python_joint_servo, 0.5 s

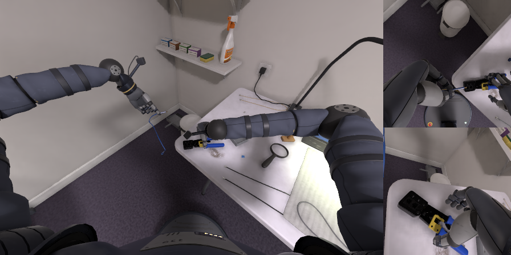R joints 84 29 -107 112 38 -66 85, 505 -34 794, 1 0 -100, 97 25 1, 75, tips 14 2 125, 21 92 126, 4 92 125, -12 93 121, -27 90 109. L joints 100 51 -105 90 -65 66 -105, 541 171 932, -42 -69 -59, -64 -24 73, 0, tips 16 -41 124, 17 -54 126, 6 -45 62, -10 -43 56, -22 -42 51. Torso joints 615. Base. Head 2 50. Camera 128 3 1323, 65 3 -76, 4 -100 0
right.servo_j([1.469, 0.507, -1.870, 1.961, 0.666, -1.154, 1.487])
right.gripper.move(0.075)
right.move_thumb(0.014, 0.002, 0.125)
right.move_index(0.021, 0.092, 0.126)
right.move_middle(0.004, 0.092, 0.125)
right.move_ring(-0.012, 0.093, 0.121)
right.move_little(-0.027, 0.090, 0.109)
left.servo_j([1.753, 0.883, -1.827, 1.576, -1.134, 1.160, -1.837])
left.gripper.move(0.000)
left.move_thumb(0.016, -0.041, 0.124)
left.move_index(0.017, -0.054, 0.126)
left.move_middle(0.006, -0.045, 0.062)
left.move_ring(-0.010, -0.043, 0.056)
left.move_little(-0.022, -0.042, 0.051)
torso.move(0.615)
base.move(0.000, 0.000, 0.000)
head.move(0.041, 0.865)

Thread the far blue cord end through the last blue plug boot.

right.servo_j([1.523, 0.517, -1.844, 1.993, 0.735, -1.181, 1.465])
right.move_thumb(0.015, 0.002, 0.125)
right.move_little(-0.028, 0.093, 0.107)
left.servo_j([1.753, 0.884, -1.827, 1.578, -1.135, 1.159, -1.837])
left.move_thumb(0.017, -0.050, 0.121)
left.move_index(0.018, -0.043, 0.122)
left.move_middle(0.006, -0.046, 0.062)
left.move_ring(-0.010, -0.043, 0.055)
left.move_little(-0.021, -0.042, 0.051)
